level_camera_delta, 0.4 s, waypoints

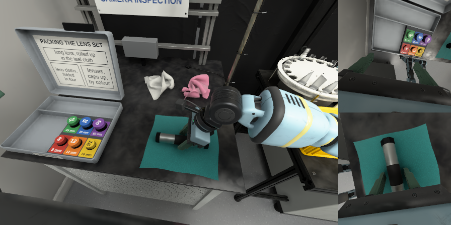R 47 433 242, -42 91 6, 15 0 99, 50. L -453 222 246, 12 99 0, 98 -12 -14, 110. Base. Head 8 50. Camera 458, 0 77 64, 100 0 0

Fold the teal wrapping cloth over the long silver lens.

R500500500 L517548505500509487500 B500500500
